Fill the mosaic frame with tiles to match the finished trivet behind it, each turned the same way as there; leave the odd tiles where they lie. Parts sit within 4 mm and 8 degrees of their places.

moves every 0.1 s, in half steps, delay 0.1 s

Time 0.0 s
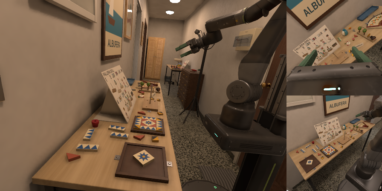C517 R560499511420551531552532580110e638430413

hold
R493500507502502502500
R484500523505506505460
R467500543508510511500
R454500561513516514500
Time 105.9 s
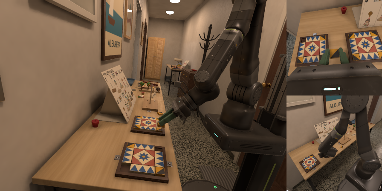C517 R524571389428569503508503600029e590440401

R496552446502500500500
R499556472506500497500
R500546490
R500532498502500498500
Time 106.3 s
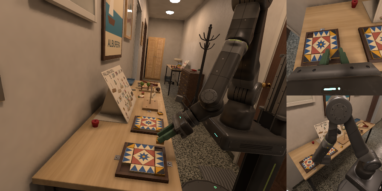C517 R523583376428569505507501600029e581451384

R503518504
hold
hold
hold
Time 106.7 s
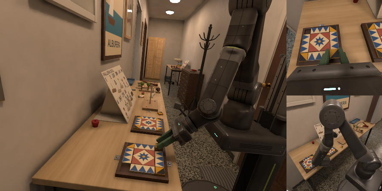C517 R523587376428570505507500600029e580453382

R500498502
hold
R500502502
R500506502
R500508502
R500506502
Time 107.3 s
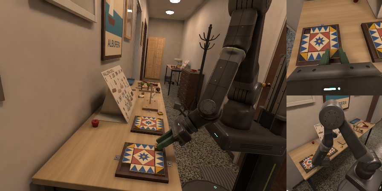C517 R522587376428570505507500600029e579453381

R500506502
R500506502500500500510
hold
hold
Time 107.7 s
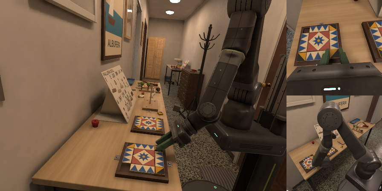C517 R522589376428570505507500600029e578455380

hold
hold
hold
hold
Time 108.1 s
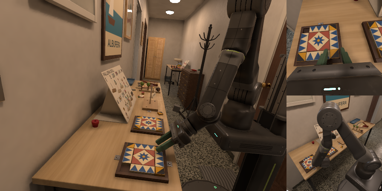C517 R522589376428570505507500600039e578455380

hold
hold
hold
R503500504
R503500506
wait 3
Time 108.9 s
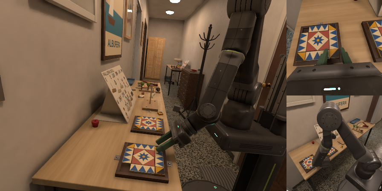C517 R522590376428570505507500600039e578455380

R500480502498500502500
R501460508497500505506
R505440526495504505500
R508432545493512507500
R511442573495520505500
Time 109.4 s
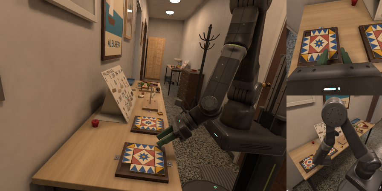C517 R523582378427568505509503600045e582449386

R512460597496526503500
R512478612498532500500
R515492615500534498500
R515498615502536498500
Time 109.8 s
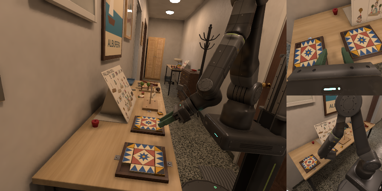C517 R525573398427566516527506596045e587442398

R515500615502538498500
R514500611502538500500
R514500607502540500500
R515500603500540500500
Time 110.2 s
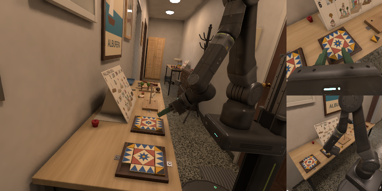C517 R529573422435567535552505586045e585440408

R515500603500538500500
R514500599500538500500
R514500597500538502500
R513502595500538502500
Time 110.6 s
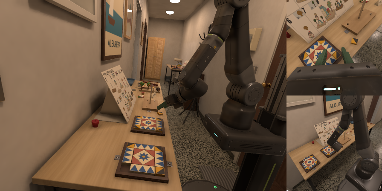C517 R532573444448568552574506567045e582440417

R513506593500538502500
R514518587500536500500
R512532579499532496500
R509542559501526494500
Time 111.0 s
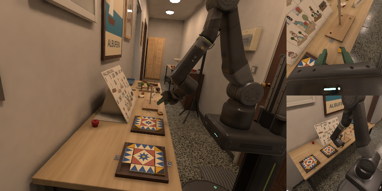C517 R535575464463567564589507544045e576443427

R507548539501516492500
R505544517501508492500
R501532506
R502518500500500498500
